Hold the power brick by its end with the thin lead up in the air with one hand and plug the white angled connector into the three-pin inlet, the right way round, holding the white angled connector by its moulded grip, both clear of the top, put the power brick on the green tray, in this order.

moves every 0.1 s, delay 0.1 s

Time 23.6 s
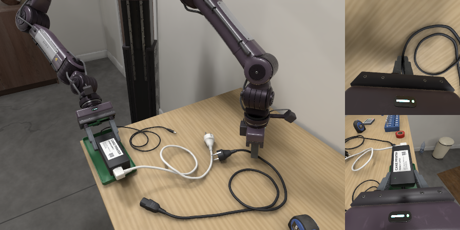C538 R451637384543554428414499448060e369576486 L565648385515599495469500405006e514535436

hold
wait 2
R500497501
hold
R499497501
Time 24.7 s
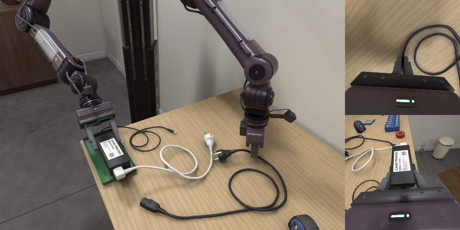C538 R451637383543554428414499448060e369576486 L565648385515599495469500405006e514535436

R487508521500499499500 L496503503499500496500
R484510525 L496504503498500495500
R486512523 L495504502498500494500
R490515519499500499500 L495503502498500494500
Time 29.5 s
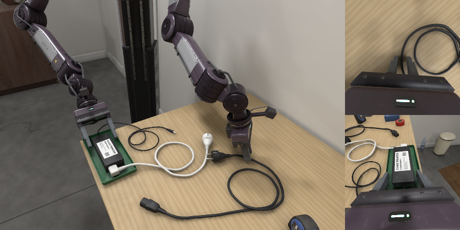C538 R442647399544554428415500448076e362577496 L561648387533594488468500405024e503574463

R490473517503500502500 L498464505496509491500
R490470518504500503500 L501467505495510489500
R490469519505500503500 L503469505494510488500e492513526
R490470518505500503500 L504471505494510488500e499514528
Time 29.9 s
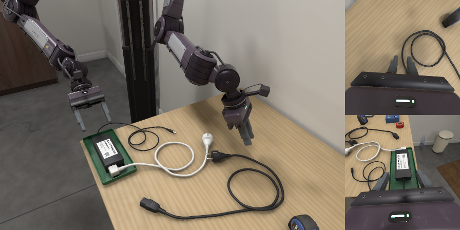C538 R437633407542559431415500448076e349570501 L560632389545586475454499411024e496581475

R492475514504500503500 L504477504496509490500e502510522
R494482509503500502500 L503484502497506493500e501505514
R498491504502500501500 L502492501498503497500
hold
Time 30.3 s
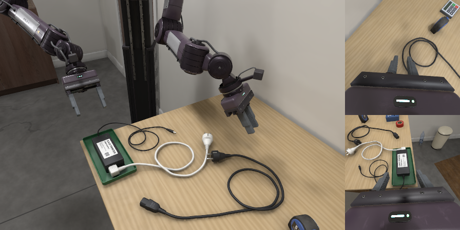C538 R434625411540564434415500448076e344565502 L561624390551579467446500416024e496584482

R501499501
R500499501
hold
hold
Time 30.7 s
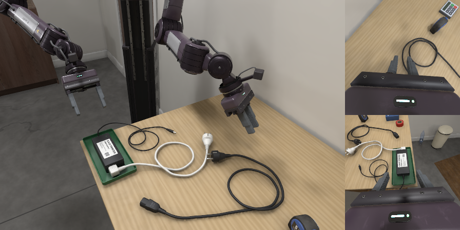C538 R434625411540564435415500448076e344565502 L561624390551579466445500416024e496584483

L500499501
hold
hold
hold
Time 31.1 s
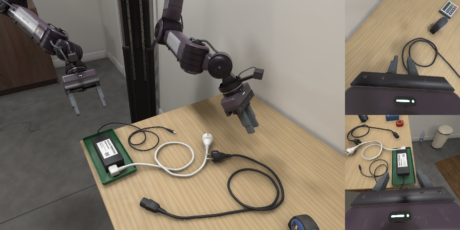C538 R434625411540564435415500448076e344565502 L561624390551579466445500416024e496584483

hold
hold
hold
hold
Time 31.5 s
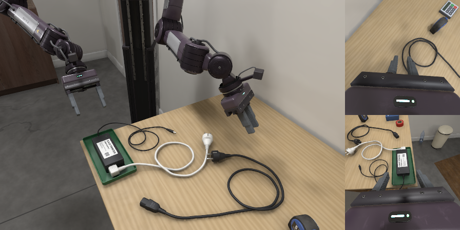C538 R434625411540564435415500448076e344565502 L561624390551579466445500416024e496584483

done
